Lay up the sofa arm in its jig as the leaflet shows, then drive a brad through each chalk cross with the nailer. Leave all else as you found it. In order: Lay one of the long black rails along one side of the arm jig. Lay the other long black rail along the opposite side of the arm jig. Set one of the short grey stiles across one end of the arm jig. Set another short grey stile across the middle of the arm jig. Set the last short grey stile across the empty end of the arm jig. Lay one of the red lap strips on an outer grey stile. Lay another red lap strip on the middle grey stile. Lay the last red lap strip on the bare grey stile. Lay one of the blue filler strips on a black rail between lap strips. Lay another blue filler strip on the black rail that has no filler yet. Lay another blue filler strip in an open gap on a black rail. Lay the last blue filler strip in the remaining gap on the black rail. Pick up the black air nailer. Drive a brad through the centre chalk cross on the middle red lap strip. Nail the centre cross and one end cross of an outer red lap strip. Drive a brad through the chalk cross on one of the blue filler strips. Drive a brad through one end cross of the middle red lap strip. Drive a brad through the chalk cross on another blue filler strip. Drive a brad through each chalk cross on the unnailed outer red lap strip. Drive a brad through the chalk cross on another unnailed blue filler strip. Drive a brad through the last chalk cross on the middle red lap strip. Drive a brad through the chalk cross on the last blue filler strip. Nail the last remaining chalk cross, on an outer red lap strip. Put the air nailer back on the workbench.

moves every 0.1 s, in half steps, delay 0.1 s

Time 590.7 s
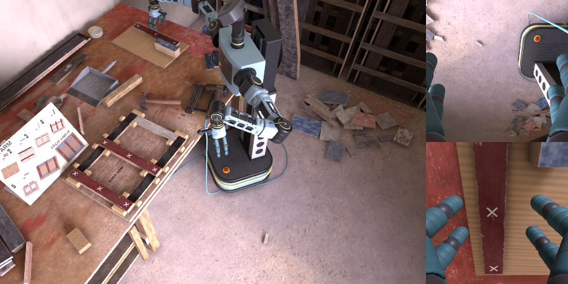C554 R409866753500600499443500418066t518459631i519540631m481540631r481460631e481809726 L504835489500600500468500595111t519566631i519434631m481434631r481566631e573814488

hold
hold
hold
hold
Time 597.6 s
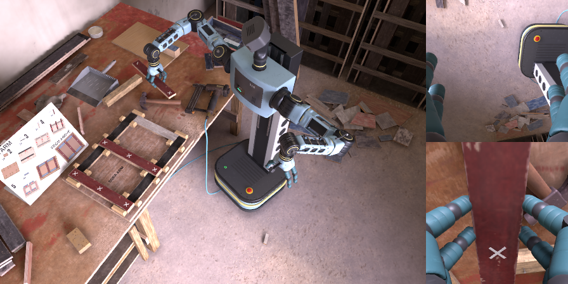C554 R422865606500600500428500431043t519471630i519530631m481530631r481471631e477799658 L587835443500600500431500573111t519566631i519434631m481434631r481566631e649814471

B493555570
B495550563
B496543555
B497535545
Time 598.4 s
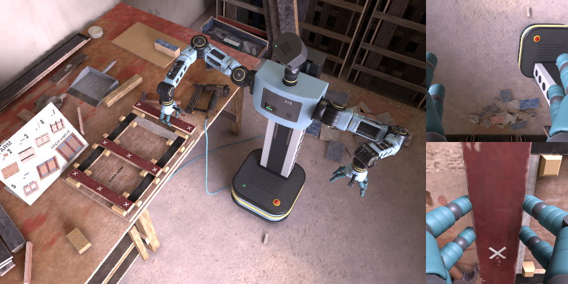C554 R444865548500600500448500414043t519471630i519530631m481530631r481471631e482799613 L646835434500600500415500552111t519566631i519434631m481434631r481566631e697814478

hold
hold
hold
hold
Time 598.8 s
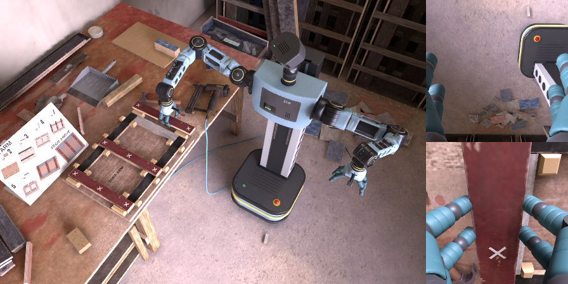C554 R443865548500600500448500414043t519471630i519530631m481530631r481471631e482799613 L644835434500600500415500552111t519566631i519434631m481434631r481566631e697814478

R494506498
R482518498
R461538495
R448552493501502503500
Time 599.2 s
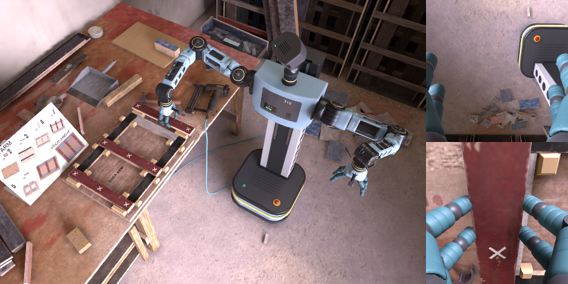C554 R440868547500600500448500414043t519471630i519530631m481530631r481471631e481801611 L644835434500600500415500552111t519566631i519434631m481434631r481566631e697814478

R442560491
R446560490
R462552494501500504500
R480544497
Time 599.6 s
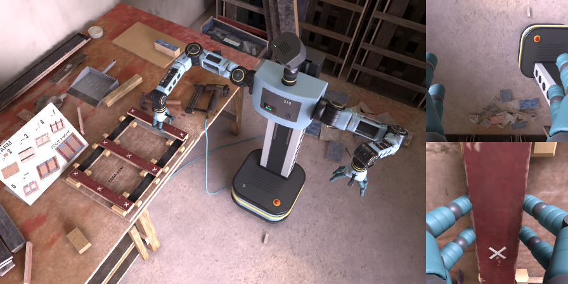C554 R431878546500600501448500415043t519471630i519530631m481530631r481471631e476806606 L644835434500600500415500552111t519566631i519434631m481434631r481566631e697814478

R492536499
R497530501499500502500t500524493i500458480m500458480r500541481
R499522502t500509498i500484496m500484496r500515496
Rt500499500i500501500m500501500r500499500
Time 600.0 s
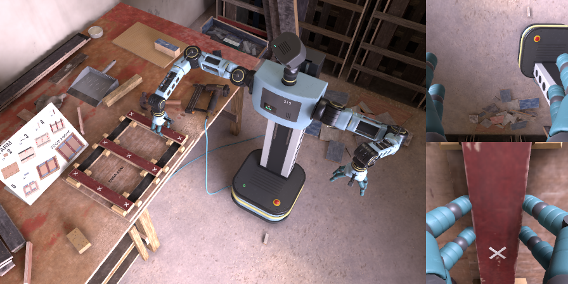C554 R430883546499600500448500415044t519470630i519530631m481530631r481470631e475808604 L644835434500600500415500552111t519566631i519434631m481434631r481566631e697814478

R502504501t500497500i500503500m500503500r500497500
Rt500496500i500505500m500505500r500496500
Rt500491500i500509500m500509500r500491500
Rt500493501i500507500
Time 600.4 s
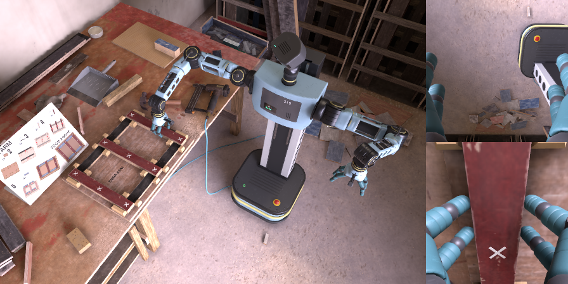C554 R430884546498600500448499415055t519465630i519535631m481535631r481465631e475808604 L644835434500600500415500552111t519566631i519434631m481434631r481566631e697814478

Rm500504500r500495500
Ri500501500
R501492503
R501480503
R502454501
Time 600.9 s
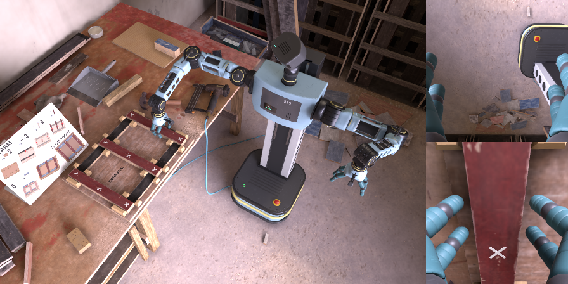C554 R430884546498600500448499415064t519460631i519539631m481540631r481460631e475808605 L644835434500600500415500552111t519566631i519434631m481434631r481566631e697814478

R502424501501500498500
R500406506499498497500t500499500i500501500m500501500r500499500
R495408515499492497500
R483428537501480498500
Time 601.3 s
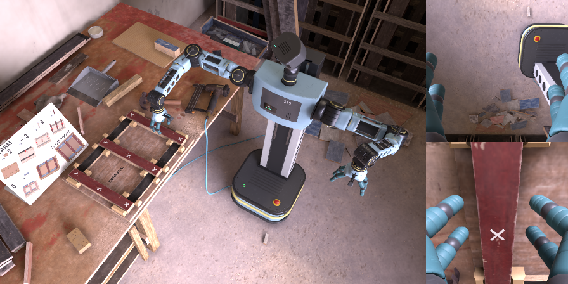C554 R430872546499600500448499414064t519460631i519540631m481540631r481460631e477805606 L644835434500600500415500552111t519566631i519434631m481434631r481566631e697814478

R467456567501462498500
R454478592500448500500
R449492607500442500500
R454498599500446500500
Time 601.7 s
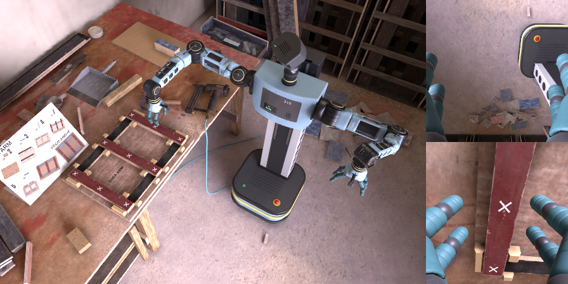C554 R424865557500600500467500405065t519459631i519540631m481540631r481460631e480801610 L644835434500600500415500552111t519566631i519434631m481434631r481566631e697814478

R464498576502456501500
R477498549502472501500
R489498526
hold
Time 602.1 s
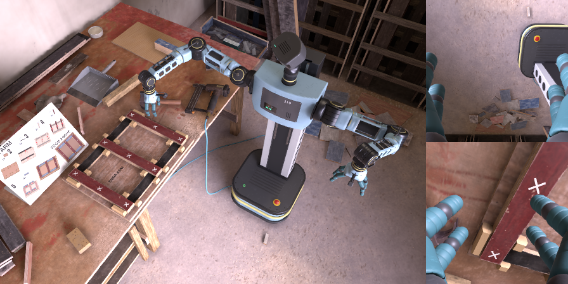C554 R418865568500600500490500401065t519459631i519540631m481540631r481460631e481800612 L644835434500600500415500552111t519566631i519434631m481434631r481566631e697814478

hold
hold
hold
B499497497
B495490487
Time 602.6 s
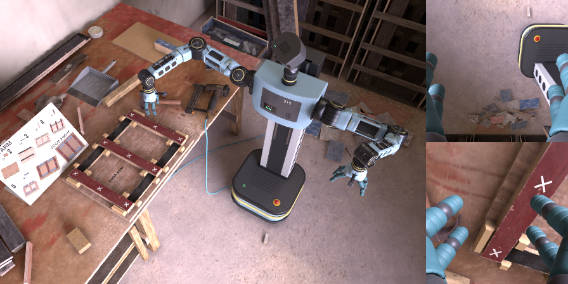C554 R418865569500600500491500400065t519459631i519540631m481540631r481460631e481800612 L644835434500600500415500552111t519566631i519434631m481434631r481566631e697814478

B490480472
B484470457
R495504511498498499500 B479461446
B475454437
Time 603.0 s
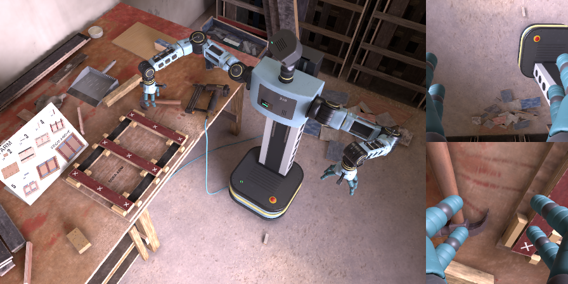C554 R415864595500600501481501402065t519459631i519540631m481540631r481460631e482800637 L627836439500600501420500560111t519566631i519434631m481434631r481566631e680814478

B472450431
B471449428
B471450428
B473452431
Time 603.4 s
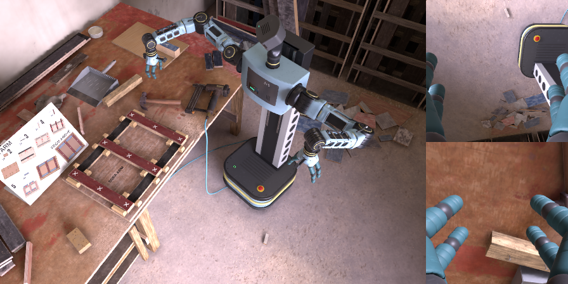C554 R416865655500600500462500407065t519459631i519540631m481540631r481460631e491800682 L591835457500600500434500575111t519566631i519434631m481434631r481566631e651814484

B476456437
B480462447
B484471459
B490481473
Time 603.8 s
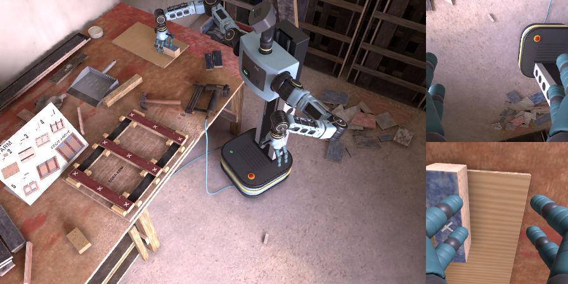C554 R427865704500600500446500416065t519459631i519540631m481540631r481460631e504800714 L563835478500600500449500586111t519566631i519434631m481434631r481566631e629814493

B495491487
hold
hold
hold
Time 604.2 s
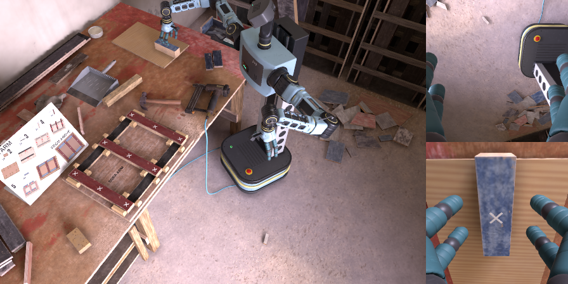C554 R430864712500600500443500418065t519459631i519540631m481540631r481460631e506800718 L559835482500600500452500588111t519566631i519434631m481434631r481566631e627814494

hold
hold
hold
hold
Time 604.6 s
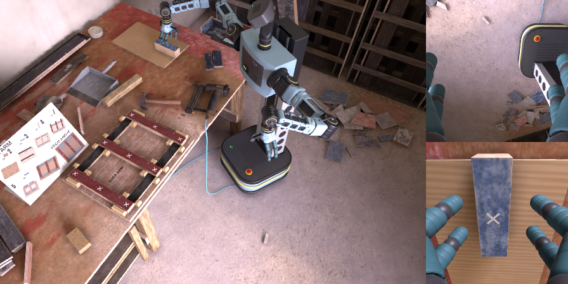C554 R430865712500600500443500418065t519459631i519540631m481540631r481460631e506800718 L559835482500600500452500588111t519566631i519434631m481434631r481566631e626814494

hold
R501510504
R500526508
R498550513
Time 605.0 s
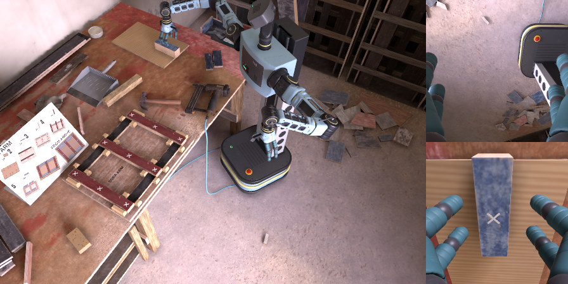C554 R430865712500600500443500418065t519459631i519540631m481540631r481460631e506800718 L559835482500600500452500588111t519566631i519434631m481434631r481566631e626814494

R498568511500502500500
R502568508
R503554504
R502530502
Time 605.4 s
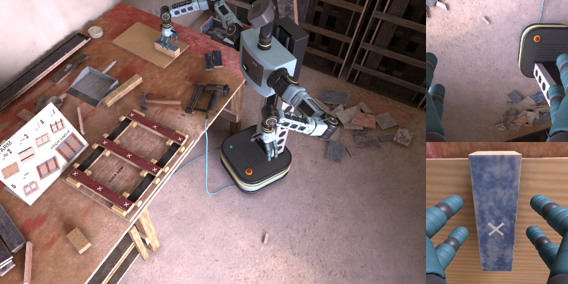C554 R430876714500600500443500418065t519459631i519540631m481540631r481460631e504802717 L559835482500600500452500588111t519566631i519434631m481434631r481566631e626814494

hold
R502504500
Rt500506500i500494500m500494500r500506500
Rt500512500i500488500m500488500r500512500
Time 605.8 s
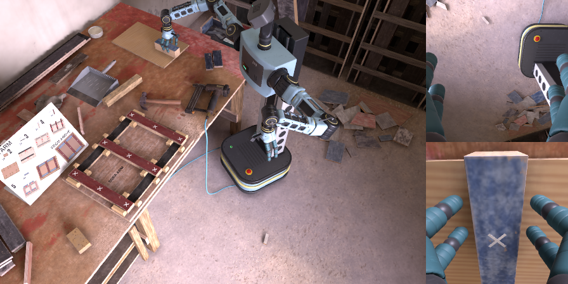C554 R430879714500600500443500418065t519459631i519540631m481540631r481460631e503803717 L559835482500600500452500588111t519566631i519434631m481434631r481566631e626814494

Rt500512500i500488500m500488500r500512500
Ri500492500m500492500
Rt500509498i500485497m500485497r500515497
Rt500523492i500464486m500464486r500535487
Rt500535484i500449471m500449471r500550472
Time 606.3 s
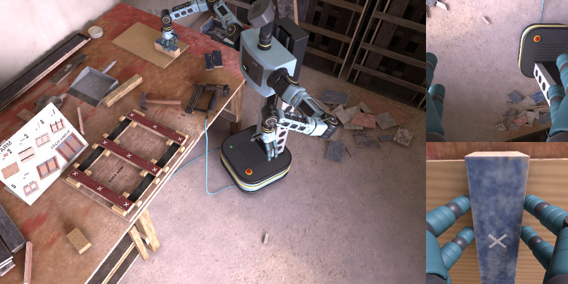C554 R430879714500600500443500418044t519470631i519531631m481531631r481470631e503803717 L559835482500600500452500588111t519566631i519434631m481434631r481566631e626814494

Ri500449470m500449470r500550471
hold
Rr500548472
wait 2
R502488500
R502474500
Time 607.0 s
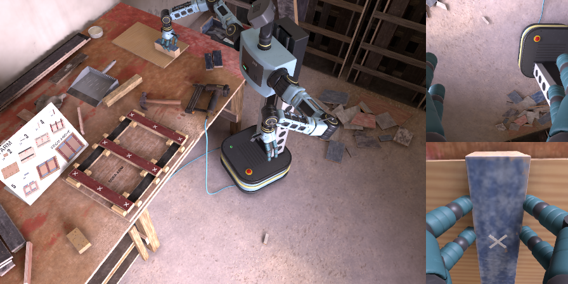C554 R430878714500600500443500418043t519472630i519530631m481530631r481471631e503803717 L559835482500600500452500588111t519566631i519434631m481434631r481566631e626814494

R502448502
R503430504500496500500
R509428513500486500500
R515442525500474500500
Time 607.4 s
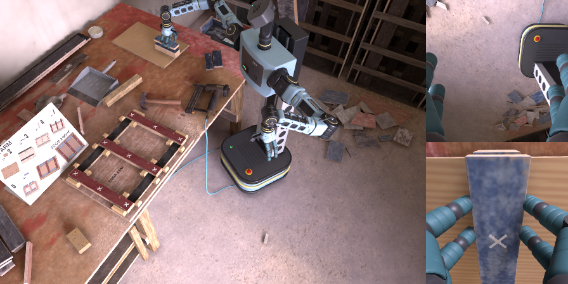C554 R430869715500600500444500417043t519472630i519530631m481530631r481471631e505801718 L559835482500600500452500588111t519566631i519434631m481434631r481566631e626814494

R525464542500458500500
R532482557500444500500
R536492566500432500500
R538496570500428500500
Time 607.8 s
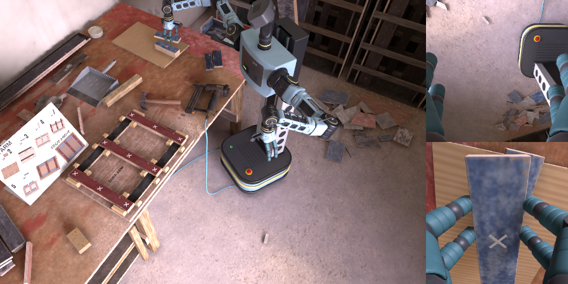C554 R434865723500600500470500405043t519472630i519530631m481530631r481471631e509798719 L559835482500600500452500588111t519566631i519434631m481434631r481566631e626814494

R538496566500430500500
R535498560500436500500
R528498547500450500500
R519498533502464500500
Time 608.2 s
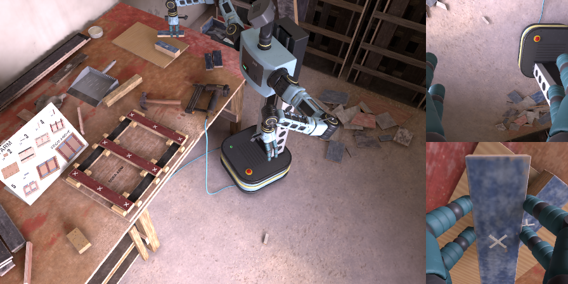C554 R439865733500600499506499400043t519472630i519530631m481530631r481471631e513796720 L559835482500600500452500588111t519566631i519434631m481434631r481566631e626814494

R512498518502480500500
hold
hold
hold
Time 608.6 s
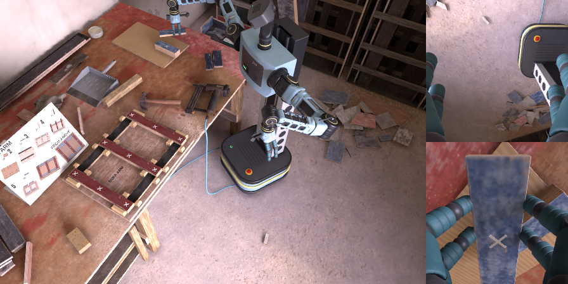C554 R441865735500600500515500401043t519472630i519530631m481530631r481471631e514796720 L559835482500600500452500588111t519566631i519434631m481434631r481566631e626814494

hold
B501500502
B503501510
R500498500 B506503520
B509504531
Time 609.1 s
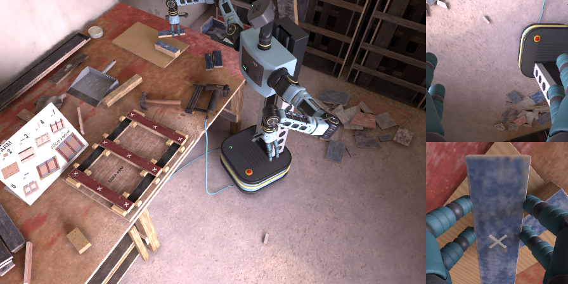C554 R436865730500600500518500402043t519472630i519530631m481530631r481471631e510796717 L562835481500600500449500586111t519566631i519434631m481434631r481566631e629814494

B513505541
B515506550
B517507558
B519508565
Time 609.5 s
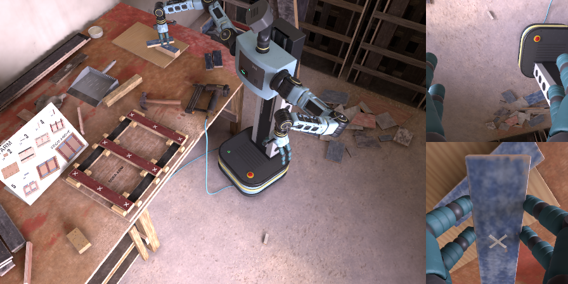C554 R416865703500600500532500405043t519472630i519530631m481530631r481471631e491796701 L577835475500600500437500578111t519566631i519434631m481434631r481566631e641814498

B521509571
B523510575
B524510578
B524510580
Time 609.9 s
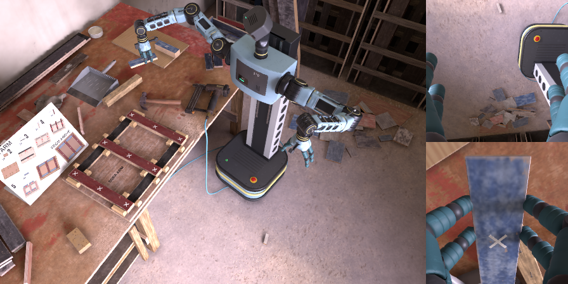C554 R394865657500600500552500415043t519472630i519530631m481530631r481471631e467796671 L601835470500600500422500562111t519566631i519434631m481434631r481566631e659814507

Rt499532486i500449469r500548471 B523510580
B523510578
B522510575
B521509570
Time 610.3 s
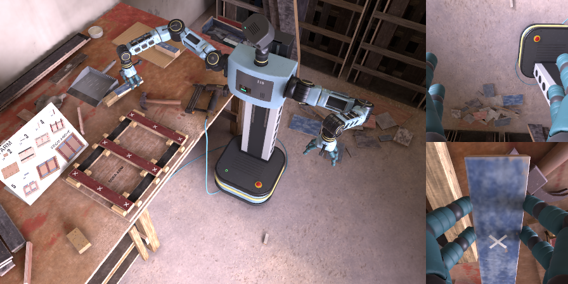C554 R382865603500600501571500429043t518471630i519530631m481530631r481471630e450796635 L628835471500600500409500542111t519566631i519434631m481434631r481566631e675814520

B519508564
B517507557
B515506549
R502498504 B512505540
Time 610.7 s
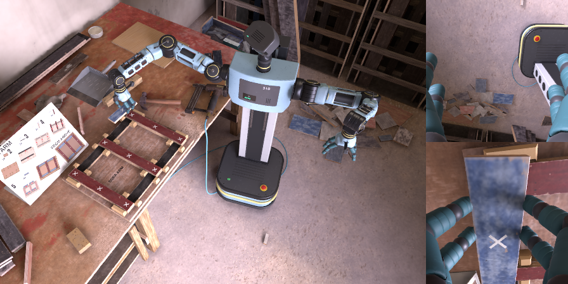C554 R382865563500600501582500443043t518471630i519530631m481530631r481471630e443796606 L647835475500600500403500525111t519566631i519434631m481434631r481566631e685814533

B509504530
B506503520
B503501509
hold
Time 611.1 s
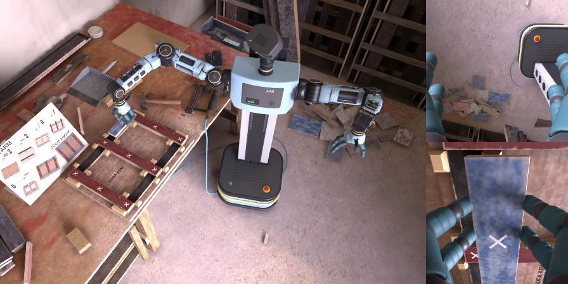C554 R384865548500600501586500448043t518471630i519530631m481530631r481471630e442796595 L654835478500600500402500519111t519566631i519434631m481434631r481566631e688814538

hold
hold
hold
hold
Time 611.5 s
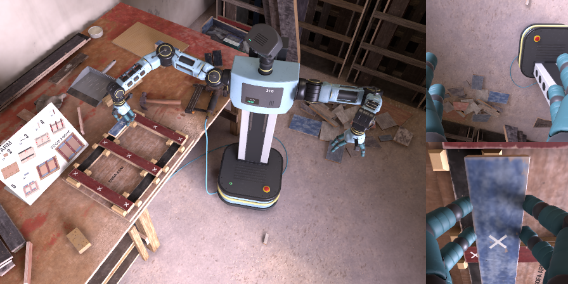C554 R383865548500600500586500448043t518471630i519530631m481530631r481471630e442796595 L654835478500600500402500519111t519566631i519434631m481434631r481566631e688814537

hold
hold
R494506508
R483518515503500500500
R467536528505502497500
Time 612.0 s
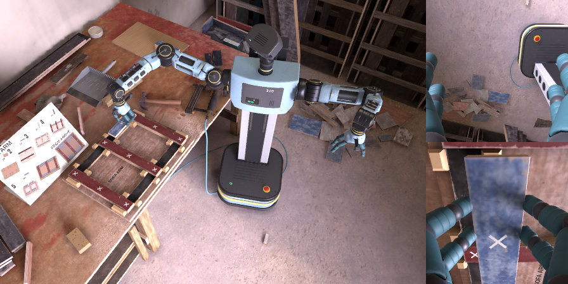C554 R383865549500600500586500448043t518471630i519530631m481530631r481471630e442796594 L654835478500600500402500519111t519566631i519434631m481434631r481566631e688814537

R454552538509502495500
R454558538
R464556532507502498500
R478546521
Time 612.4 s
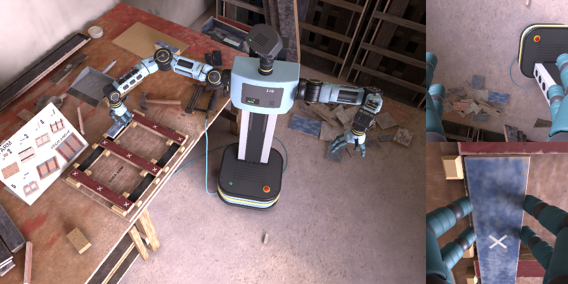C554 R376874554503600504585500448043t518471630i519530631m481530631r481471630e439802588 L654835478500600500402500519111t519566631i519434631m481434631r481566631e688814537

R490536510503500500500
R494524501
R495516493
R496514492497500503500
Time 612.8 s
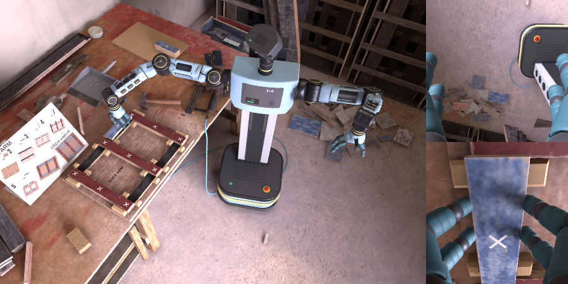C554 R374880555504600506585500447043t518471630i519530631m481530631r481471630e437805585 L654835478500600500402500519111t519566631i519434631m481434631r481566631e688814537

R498514496493500505500
R502516501489500507500t501532487m499449469
R503516505489500507500t501525492i500459481m500459481r500539482
R503514505t500509498i500484496m500484496r500515496
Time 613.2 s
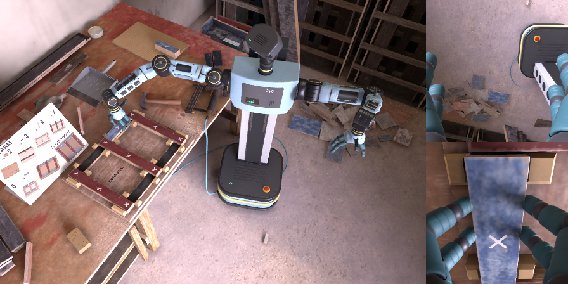C554 R373883555501600502585500447043t519471630i519530631m481530631r481471630e438804586 L654835478500600500402500519111t519566631i519434631m481434631r481566631e688814537

R503510505495500503500t499499500i500501500m500501500r500499500
R503504505t499497500i500503500m500503500r500497500
Rt500496500i500505500m500505500r500496500
Rt500491500i500508500m500508500r500491500
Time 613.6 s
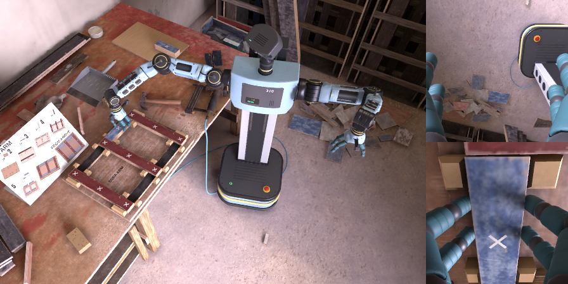C554 R373884555499600499585500447049t518468630i519533631m481533631r481468631e438803588 L654835478500600500402500519111t519566631i519434631m481434631r481566631e688814537

Rt500492501
Rt500495501i500504500m500504500
Rr500498500
R502492501
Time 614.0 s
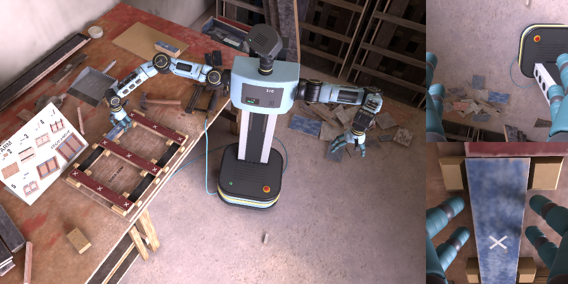C554 R373884555499600499585500447064t518460631i519540631m481540631r481461631e438803588 L654835478500600500402500519111t519566631i519434631m481434631r481566631e688814537

R502480501
R502456501
R502428501
R504410508501508498500t500499500i500501500m500501500r500499500
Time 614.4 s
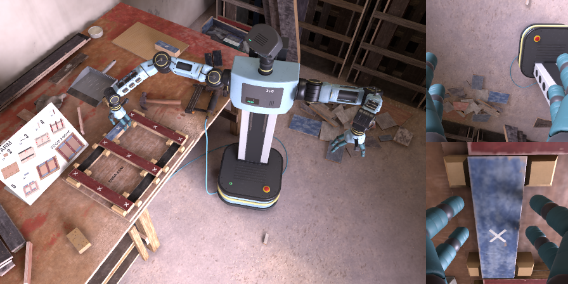C554 R373879555499600499585500447064t518460631i519540631m481540631r481461631e439802589 L654835478500600500402500519111t519566631i519434631m481434631r481566631e688814537

R509408520501518498500
R515424538501536498500
R523452557500554500500
R528476574500570500500
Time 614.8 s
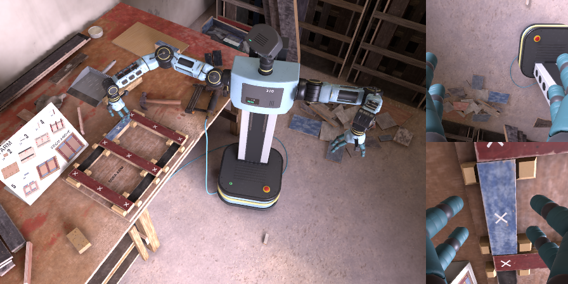C554 R375866560499600500575501434065t518459631i519540631m481540631r481460631e442796595 L654835478500600500402500519111t519566631i519434631m481434631r481566631e688814537

R532490585500580500500
R535496590498584499500
R537498591498586499500
R535498587498584499500
